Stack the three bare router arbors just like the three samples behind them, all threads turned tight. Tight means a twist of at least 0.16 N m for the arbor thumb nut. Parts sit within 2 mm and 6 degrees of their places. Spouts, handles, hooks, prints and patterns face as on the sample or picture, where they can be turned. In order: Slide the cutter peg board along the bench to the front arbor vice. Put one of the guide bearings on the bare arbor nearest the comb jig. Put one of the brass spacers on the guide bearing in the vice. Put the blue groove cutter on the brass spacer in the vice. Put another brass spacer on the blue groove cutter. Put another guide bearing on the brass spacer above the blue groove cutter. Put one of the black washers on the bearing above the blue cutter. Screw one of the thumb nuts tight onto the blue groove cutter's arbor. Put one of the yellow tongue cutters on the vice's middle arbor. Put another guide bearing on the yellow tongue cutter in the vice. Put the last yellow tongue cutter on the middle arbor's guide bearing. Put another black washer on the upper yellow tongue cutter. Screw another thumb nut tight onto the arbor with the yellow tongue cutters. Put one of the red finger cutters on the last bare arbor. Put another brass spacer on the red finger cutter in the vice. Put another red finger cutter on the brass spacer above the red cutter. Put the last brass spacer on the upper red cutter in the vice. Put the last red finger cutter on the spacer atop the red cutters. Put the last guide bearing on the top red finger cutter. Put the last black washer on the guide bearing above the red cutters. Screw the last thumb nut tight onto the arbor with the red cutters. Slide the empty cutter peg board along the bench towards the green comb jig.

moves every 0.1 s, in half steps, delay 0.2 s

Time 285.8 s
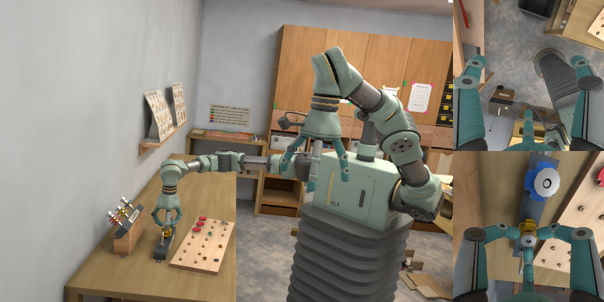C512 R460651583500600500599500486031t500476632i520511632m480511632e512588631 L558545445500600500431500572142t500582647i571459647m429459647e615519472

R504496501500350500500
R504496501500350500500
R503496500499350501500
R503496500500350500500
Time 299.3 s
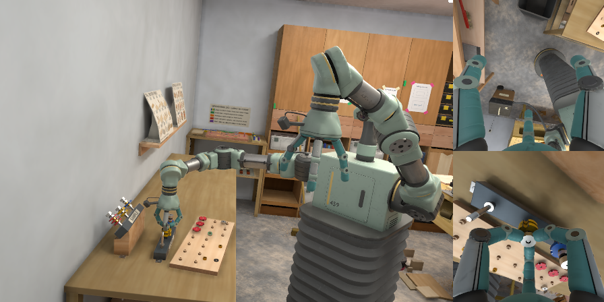C512 R460652583500600500530500595017t500483631i514508631m487509631e512585631 L558545445500600500431500572142t500582647i571459647m429459647e615519472

R503494500500652500500
R503494500500652500500
R503494500500652500500
R503494500500654500500
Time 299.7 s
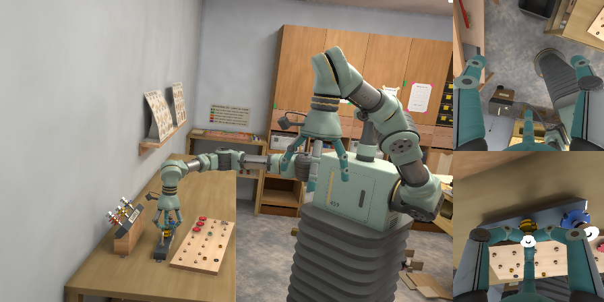C512 R460652583500600500590500544017t500483631i514508631m487509631e512587631 L558545445500600500431500572142t500582647i571459647m429459647e615519472

R503494500500654500500i482490486m516487486
R503494500500654500500
R503492500500652500500
R503494500500652500500
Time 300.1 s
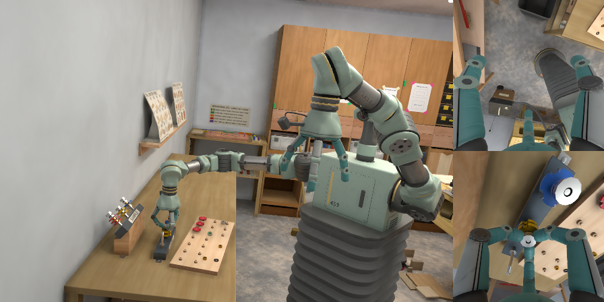C512 R460652583500600500593500464017t500483631i514509631m486509631e512589631 L558545445500600500431500572142t500582647i571459647m429459647e615519472

R503494500500652500500
R503494500500640500500
R503492500500616500500
R503492500500594500500
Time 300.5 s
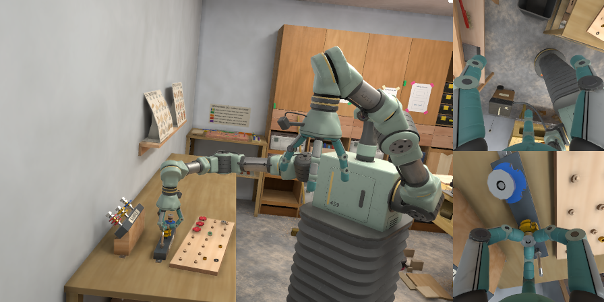C512 R460652583500600500548500412017t500483631i513509631m486509631e513591631 L558545445500600500431500572142t500582647i571459647m429459647e615519472

R503492500500580500500
R503494500500572500500t500510494i488492491m512491491
R504492501500570500500t500509494i489492492m511491492
R504492501500570500500i487492491m511490491
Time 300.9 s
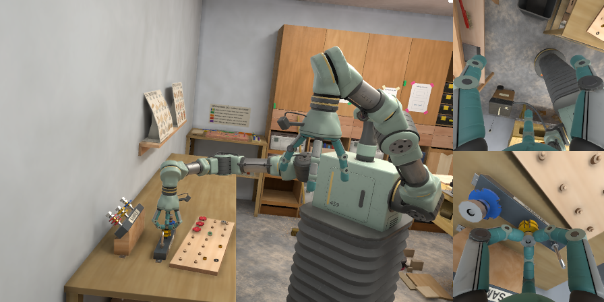C512 R460652583500600500498500400017t500483632i514508632m486509632e513592631 L558545445500600500431500572142t500582647i571459647m429459647e615519472

R504494501500570500500t500511492i485492488m513489488
R504494501500570500500t500513491i482492486m515488486
R504494501500568500500i481492485m515487486
R506494500500562500500t500513491i480493485
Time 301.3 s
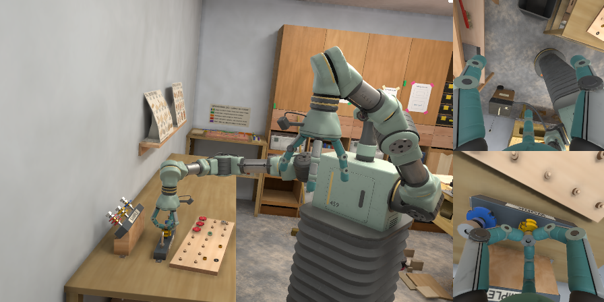C512 R459652583500600500466500406018t500483631i516506632m487509631e513593630 L558545445500600500431500572142t500582647i571459647m429459647e615519472

R506494500500550500500m514487487
R507494498500538500500
R504496498500492500500
Ri478495485
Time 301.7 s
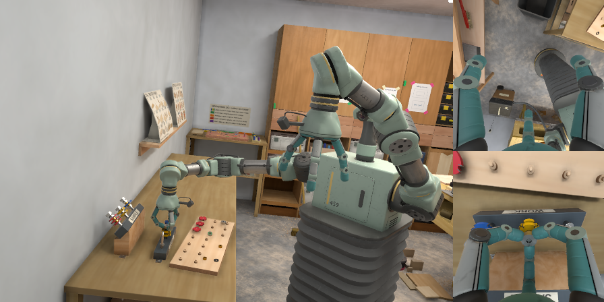C512 R460652583500600500439500421017t500483631i517505632m488509631e513594630 L558545445500600500431500572142t500582647i571459647m429459647e615519472

R503496500
hold
hold
R503494500500522500500
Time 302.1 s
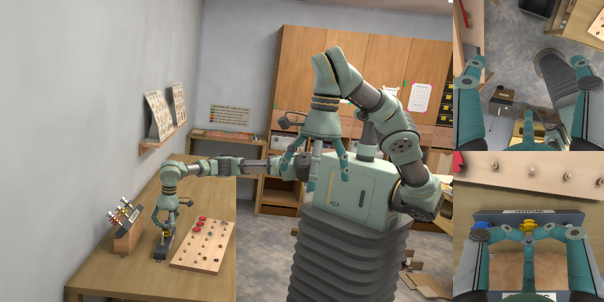C512 R459652583501600500448500415017t500483631i516506632m487508631e513594630 L558545445500600500431500572142t500582647i571459647m429459647e615519472

R504494498501546501500i478496485m514488488
R504494498501566501500
R504494498501576501500
R503494500499578501500m514486487
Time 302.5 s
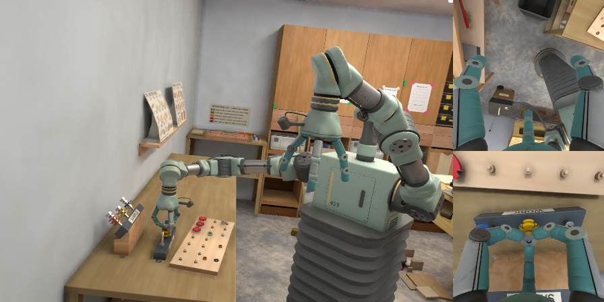C512 R460652583501600500434501425017t500483631i516505632m487509631e513595630 L558545445500600500431500572142t500582647i571459647m429459647e615519472

R501494501499576501500i479499486m514484487
R501492501499556501500
R501492501500534500500i478503487m512482487
R503496500500488500500
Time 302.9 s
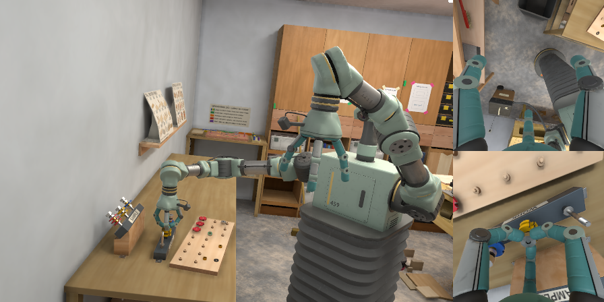C512 R460652583500600500410500457017t500484631i515502631m488512631e513596630 L558545445500600500431500572142t500582647i571459647m429459647e615519472

Ri477504486m511480486
hold
hold
Ri478504487
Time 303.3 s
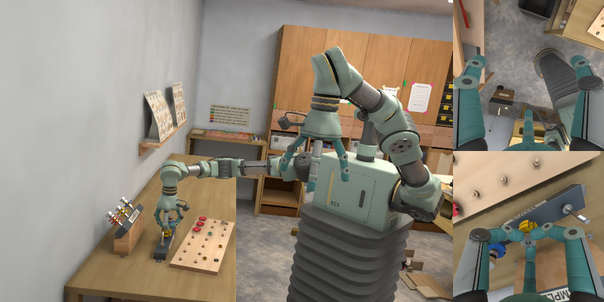C512 R460652583500600500413500451016t500484631i514503631m487511631e513596630 L558545445500600500431500572142t500582647i571459647m429459647e615519472

R503496503t500508495i486500492m510491493
Rt500501499i497500499m502498499
Rt500499500i501500500m499500500
Rt500497500i502501500m498500500
Rt500497500i502502500m497501500
Rt500494500i505506500m494502500
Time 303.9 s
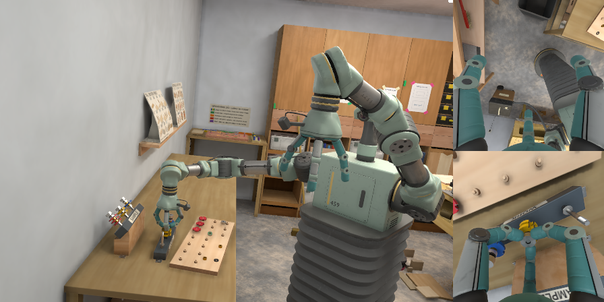C512 R460652583500600500413500450021t500482631i517503632m485512632e513596630 L558545445500600500431500572142t500582647i571459647m429459647e615519472

Rt500491501i509509500m491503500
Rt500493501i508510500m493501500
Ri504506501
hold
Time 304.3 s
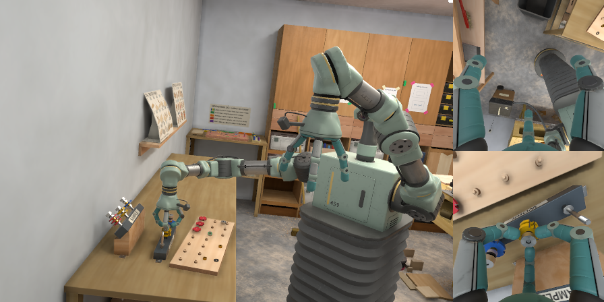C512 R460652583500600500413500451037t500474632i524511632m478514632e513596630 L558545445500600500431500572142t500582647i571459647m429459647e615519472

hold
Ri499500500
R503496500500486500500
R503496500500454500500
R501496501500420500500
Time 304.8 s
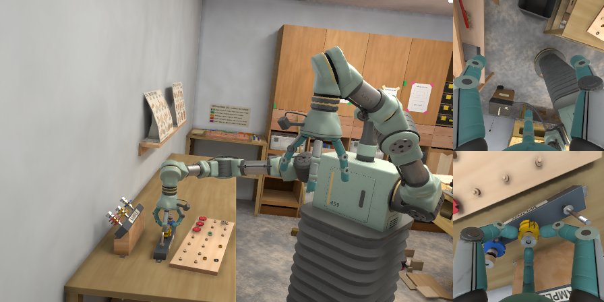C512 R460652583500600500415500448040t500472632i524514633m477514632e513596630 L558545445500600500431500572142t500582647i571459647m429459647e615519472

R503496503500394500500
R501496501499384501500
R503498503500380500500
R503496500499392501500
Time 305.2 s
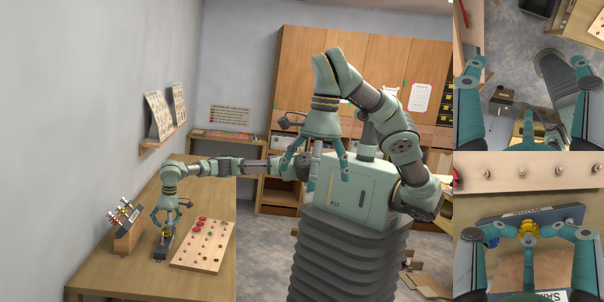C512 R460652583500600500446500416040t500472632i524514633m477514632e513594630 L558545445500600500431500572142t500582647i571459647m429459647e615519472

R504496501500426500500
hold
R504496501500484500500
hold
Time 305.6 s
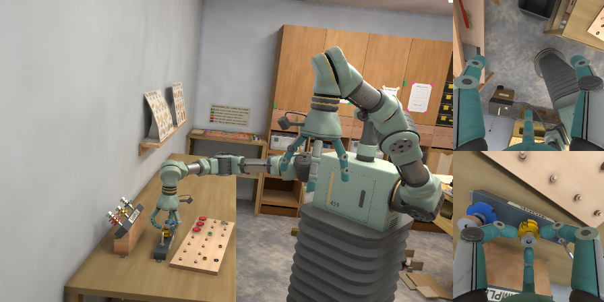C512 R460652583500600500491500400040t500472632i524514633m477514632e513593631 L558545445500600500431500572142t500582647i571459647m429459647e615519472

hold
R503498500
hold
R503488500t500498500i502501500m498501500
R504468501500496500500
R510448506500488500500
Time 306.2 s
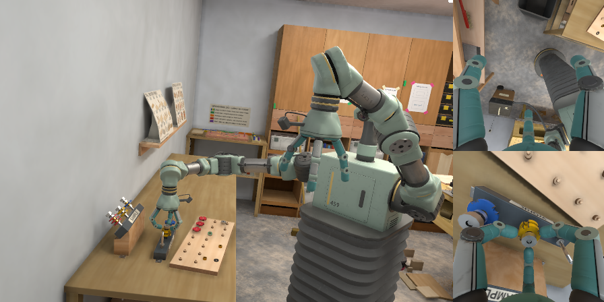C512 R460652583500600500492500400040t500472632i524514633m477514632e513593631 L558545445500600500431500572142t500582647i571459647m429459647e615519472

R524438521501474501500
R542444537501464501500
R557460553500456500500
R568476565500452500500
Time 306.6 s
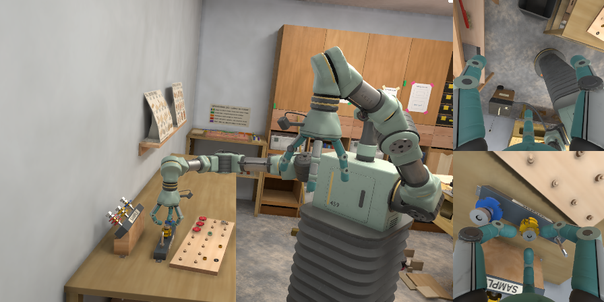C512 R461646585500600500500500400044t500471632i526515633m475515632e514588634 L558545445500600500431500572142t500582647i571459647m429459647e615519472

R574488571500450500500
R575494572500448500500
R575500572500448500500
R575508572500448500500
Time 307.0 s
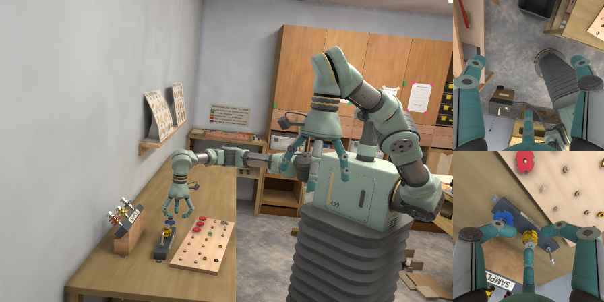C512 R472642596499600500529500404044t500470632i526515633m475515632e521583648 L558545445500600500431500572142t500582647i571459647m429459647e615519472

R573520568501450499500
R567536563501450499500
R557554553500450497500
R544568541499452499500
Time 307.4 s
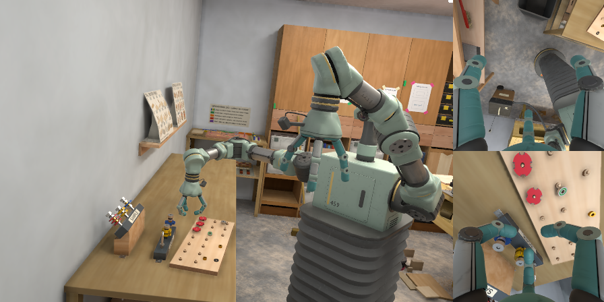C512 R483645606499600501554501416044t500470632i526515633m475515632e530575659 L558545445500600500431500572142t500582647i571459647m429459647e615519472

R530572527499460499500
R518562516500470500500
R510540506
hold
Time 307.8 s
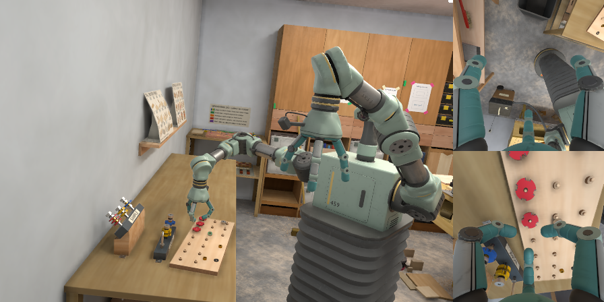C512 R489656612500600500572500430044t500470632i526515633m475515632e533572661 L558545445500600500431500572142t500582647i571459647m429459647e615519472

R504504501
hold
hold
R501510501
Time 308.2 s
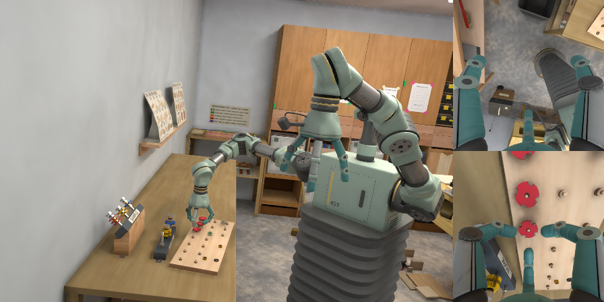C512 R489658612500600500574500433044t500470632i526515633m475515632e533573661 L558545445500600500431500572142t500582647i571459647m429459647e615519472

R501524501
R503534500
R503536500
R504528498499498501500
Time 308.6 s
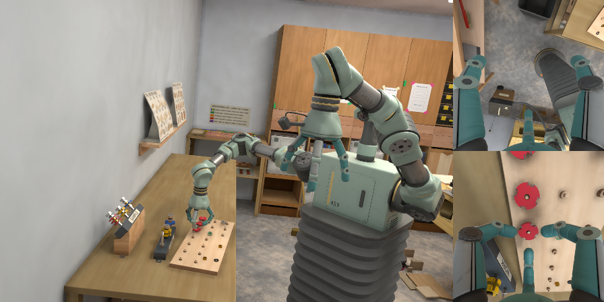C512 R489661612500600500574500433044t500470632i526515633m475515632e532574661 L558545445500600500431500572142t500582647i571459647m429459647e615519472

R503520500
R503510500
R503502500500500500500
hold
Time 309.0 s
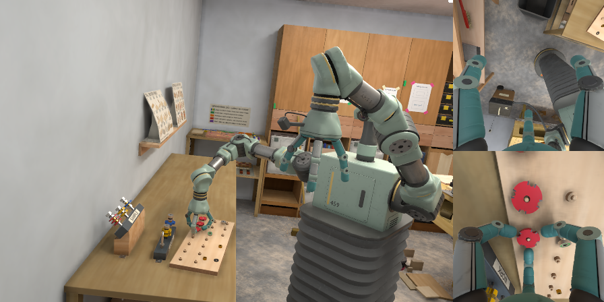C512 R489666612500600500575500433044t500470632i526515633m475515632e531575660 L558545445500600500431500572142t500582647i571459647m429459647e615519472

hold
hold
Rt500505500i496498500m503498500
Rt500506500m504497500
Ri496497500
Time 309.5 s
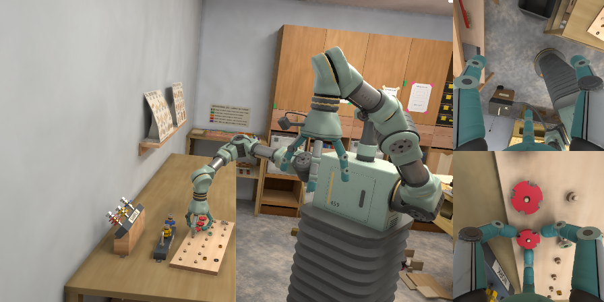C512 R489666612500600500575500433043t500471632i526515633m475515632e531575660 L558545445500600500431500572142t500582647i571459647m429459647e615519472

Rt500504500i496497500m504498500
Rt500498500i496497500m500500501
Rt500500499i496498498m504498498
Rt500507496i489494493m511493493
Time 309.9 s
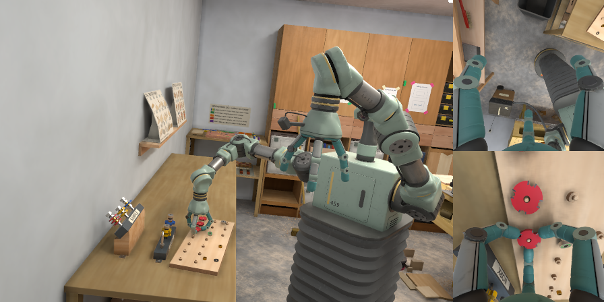C512 R489666612500600500575500433034t500476633i522512633m478513633e531575660 L558545445500600500431500572142t500582647i571459647m429459647e615519472

Rt500511494i486493490m515491490
Ri487493492
R503488500m513493492
R503472500
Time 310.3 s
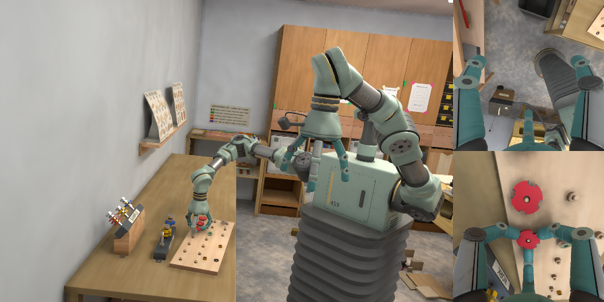C512 R489666612500600500575500433031t500476631i520511631m479512631e531575660 L558545445500600500431500572142t500582647i571459647m429459647e615519472

R501442499i487493492m513492492
R498414493500502500500m514492492
R487396472t500510495i486492492m514491491
R473392449500504500500
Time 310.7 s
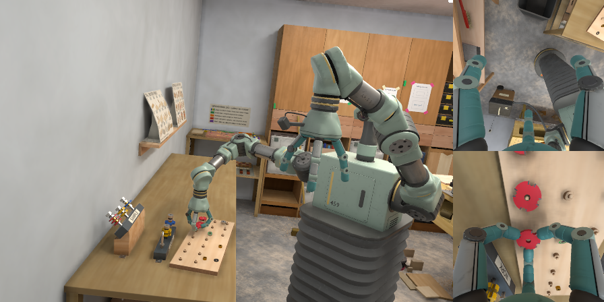C512 R489660612500600500574500433031t500477631i520511631m480512631e532573661 L558545445500600500431500572142t500582647i571459647m429459647e615519472

R457408422500504500500t500510494i486492491m515491491
R444426400500506500500t500511493i485491490m516490489
R436450385500506500500t500513493i483490489m518489488
R430468377500506500500e419568383
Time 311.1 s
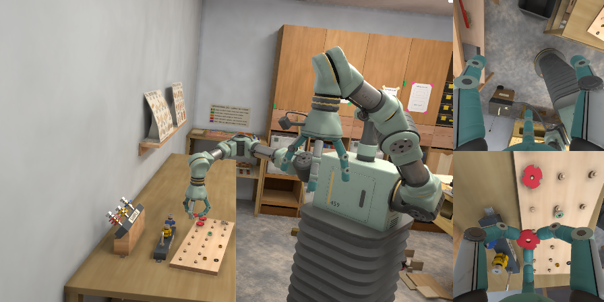C512 R481644600500600500573500431031t500477631i520511631m480511631e528577656 L558545445500600500431500572142t500582647i571459647m429459647e615519472

R430480374500506500500t500513493
R431488372
R431492372500506503500
R433496376
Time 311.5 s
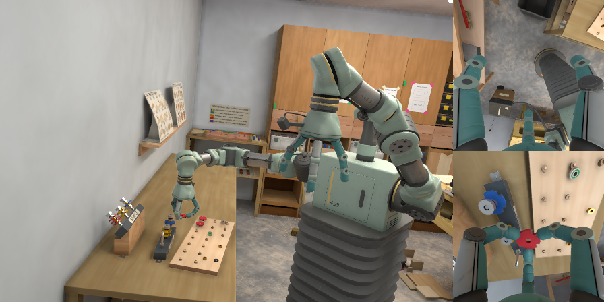C512 R470641581501600500571499429030t500477631i520511631m480511631e516587638 L558545445500600500431500572142t500582647i571459647m429459647e615519472

R443500396
R457502422501502501500
R475502453
hold
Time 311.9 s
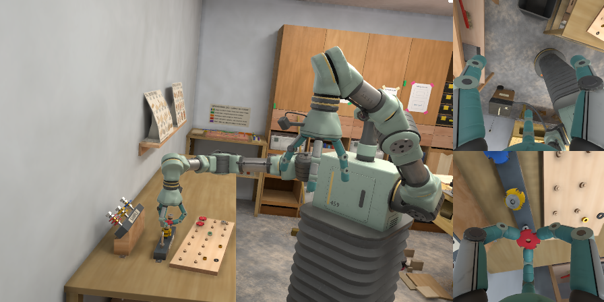C512 R461642566500600500569500428030t500477631i520511631m480511631e508590619 L558545445500600500431500572142t500582647i571459647m429459647e615519472

hold
hold
hold
hold
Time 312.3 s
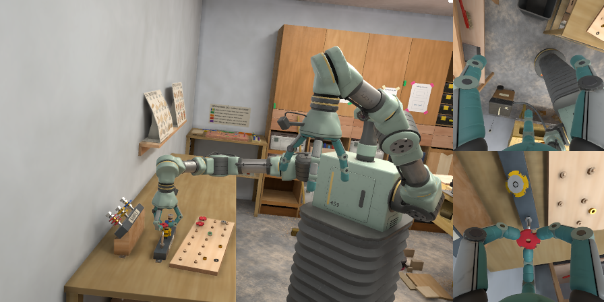C512 R459642563500600501569500428030t500477631i520511631m480511631e507590615 L558545445500600500431500572142t500582647i571459647m429459647e615519472

hold
hold
R506496500
hold
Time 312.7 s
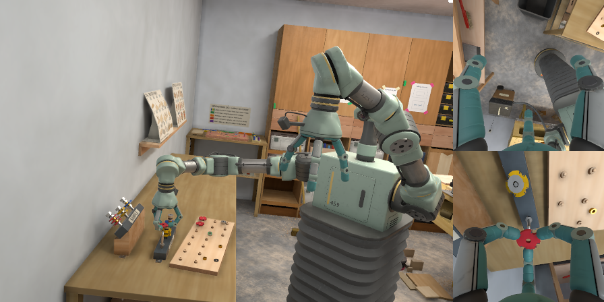C512 R459642563500600501569500428030t500477631i520511631m480511631e507590615 L558545445500600500431500572142t500582647i571459647m429459647e615519472

hold
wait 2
R503500500
R503504500
R503510500
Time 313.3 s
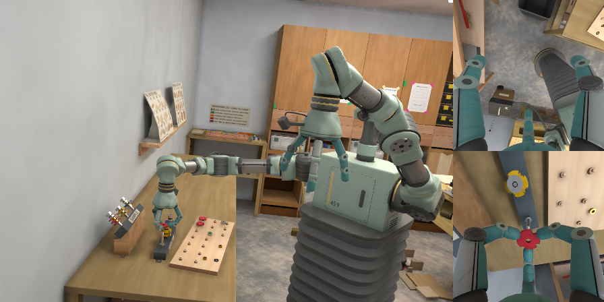C512 R459642563500600501569500428030t500477631i520511631m480511631e507590615 L558545445500600500431500572142t500582647i571459647m429459647e615519472

R503512500
R504512501
R504512501
R504512501499500501500
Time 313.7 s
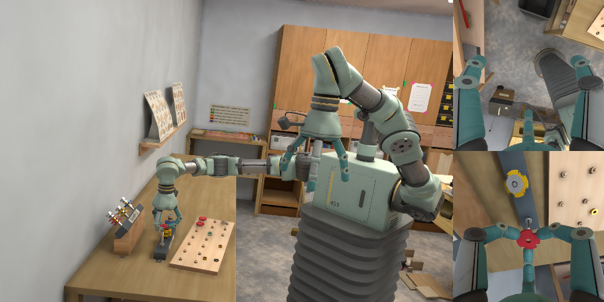C512 R459644563500600501569500428030t500477631i520511631m480511631e507591615 L558545445500600500431500572142t500582647i571459647m429459647e615519472

R503512500
R503512500t500513492m517488488
R503512500
R504512498
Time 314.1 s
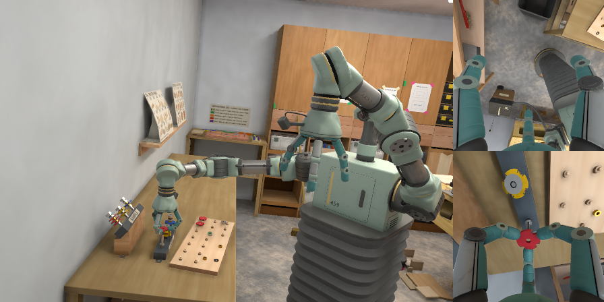C512 R459646563500600500569500428030t500477631i520511631m480511631e508592615 L558545445500600500431500572142t500582647i571459647m429459647e615519472

R506512500
R506512500
R504512501
R503512500
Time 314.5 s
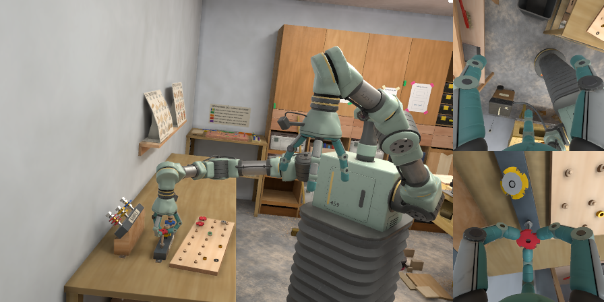C512 R459649563500600500569500428030t500477631i520511631m479510631e508593615 L558545445500600500431500572142t500582647i571459647m429459647e615519472

R503512500
R503512500
R503512500
R503512500
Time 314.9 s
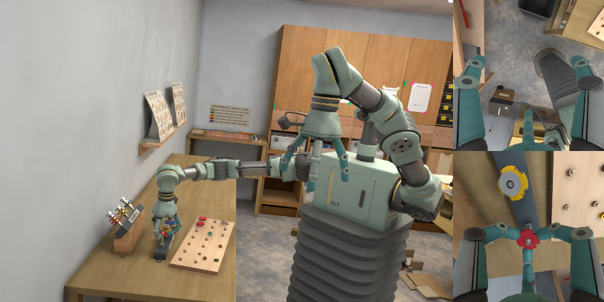C512 R459652563500600500569500428030t500477631i520511631m479510631e508595615 L558545445500600500431500572142t500582647i571459647m429459647e615519472

R503512500i484489490
R504512501
R504512501
R504512501
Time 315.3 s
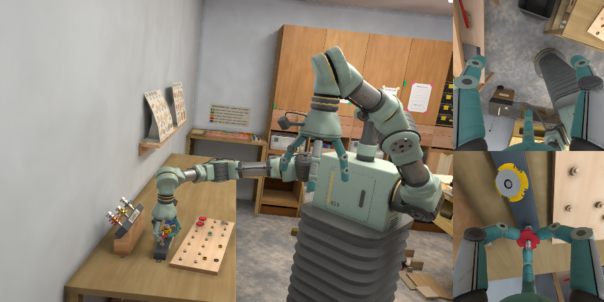C512 R459654563500600500569500428030t500477631i520511631m479510631e508596615 L558545445500600500431500572142t500582647i571459647m429459647e615519472

R503512500
R503512500
R503512500
R503512500
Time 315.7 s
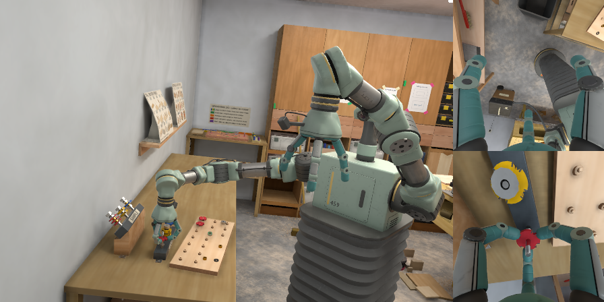C512 R459656563500600500569500428030t500477631i520511632m479510631e508597615 L558545445500600500431500572142t500582647i571459647m429459647e615519472

R504512501
R504512501
R504512501
R503510500
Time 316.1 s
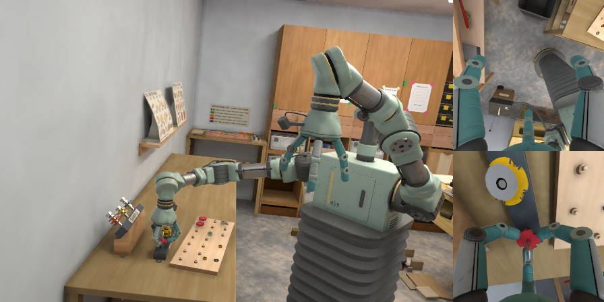C512 R459659563500600500569500428030t500477631i520511632m479510631e509598614 L558545445500600500431500572142t500582647i571459647m429459647e615519472

hold
hold
hold
Rt500510494i487492492m513492492
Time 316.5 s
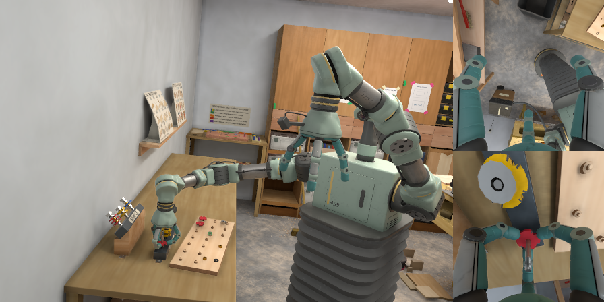C512 R459661563499600500569500428030t500477631i520511632m479510631e509599614 L558545445500600500431500572142t500582647i571459647m429459647e615519472

Rt500504498i495497498m505497498
Rt500499500i501500500m500500501
Rt500498500i502501500m499501500
Rt500497500i503501500m498501500
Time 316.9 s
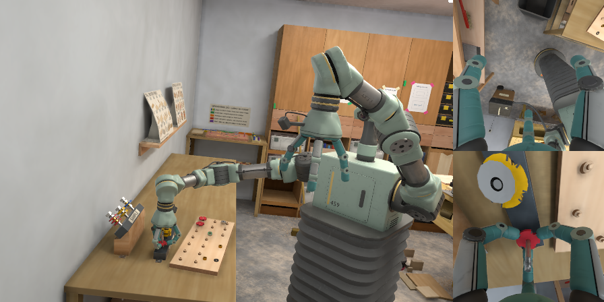C512 R459661563499600500569500428033t500475632i521511632m478511632e509599614 L558545445500600500431500572142t500582647i571459647m429459647e615519472

Ri502501500m498501499
Rt500498500
Rt500499500
R504492501i501502500m499501500
R504474501t500499501m499501501
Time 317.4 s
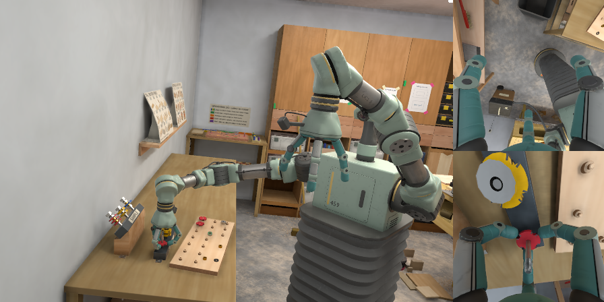C512 R459661563500600500569500428038t500472631i524512632m477512631e509599614 L558545445500600500431500572142t500582647i571459647m429459647e615519472

R503448500m499502501
R503420500
R506402500
R518408497500498500500
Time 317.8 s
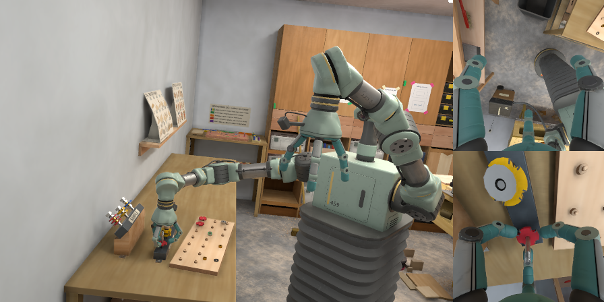C512 R459655563499600500569500428041t500471632i524514632m476514632e508596615 L558545445500600500431500572142t500582647i571459647m429459647e615519472

R538426493500494500500
R573452487500490500500
R604472482500484500500
R630486477501482499500
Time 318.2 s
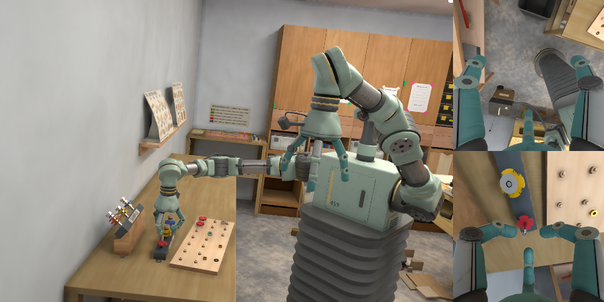C512 R463643562499600500571501429041t500471632i524514632m476514632e508591618 L558545445500600500431500572142t500582647i571459647m429459647e615519472

R642496476501480499500
R644512476500480497500
R639528476499480499500
R619556480499480499500
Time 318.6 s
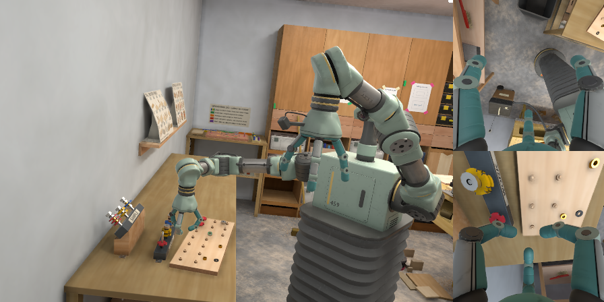C512 R486643558499600500578501438041t500471632i524514632m476514632e510592623 L558545445500600500431500572142t500582647i571459647m429459647e615519472

R595576483499482499500
R565584490501486499500
R538576493501490499500
R520550496
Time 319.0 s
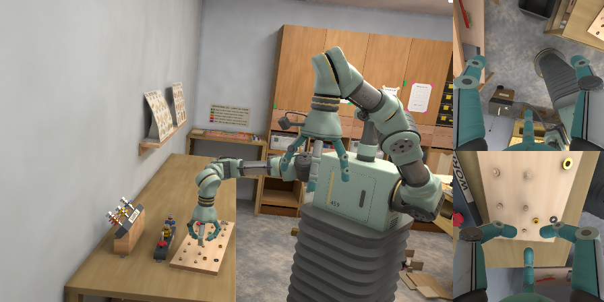C512 R500654555499600500584501445041t500471632i524514632m476514632e511598625 L558545445500600500431500572142t500582647i571459647m429459647e615519472

R510526498
hold
hold
hold
